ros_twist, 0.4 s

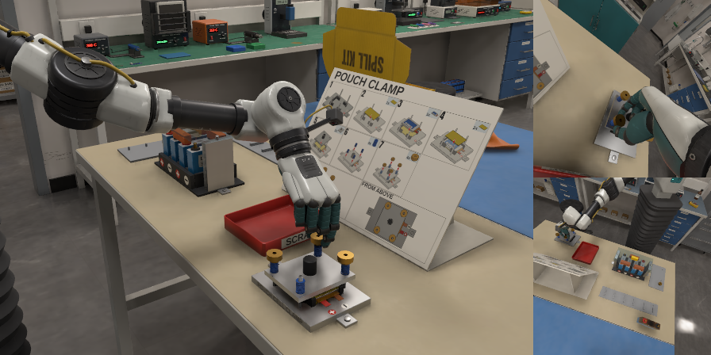R 209 -808 76, 0 0 -100, -59 -81 0, 11, tips 13 29 124, 16 64 125, 7 45 69, -10 41 63, -22 40 56. Base. Camera -525 -1067 514, 83 40 -40, 43 -90 -1

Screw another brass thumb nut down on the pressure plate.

twist: {linear: {x: 0.000, y: 0.000, z: 0.000}, angular: {x: 0.00, y: 0.00, z: 0.00}}
gripper: {position: 0.018}
thumb: {thumb_x: -0.018, thumb_y: -0.037, thumb_z: 0.008}
index: {index_x: 0.005, index_y: 0.035, index_z: 0.006}
middle: {middle_x: 0.000, middle_y: 0.000, middle_z: 0.000}
ring: {ring_x: 0.000, ring_y: 0.000, ring_z: 0.000}
little: {little_x: 0.000, little_y: 0.000, little_z: 0.000}
cmd_vel: {linear: {x: 0.000, y: 0.000}, angular: {z: 0.000}}
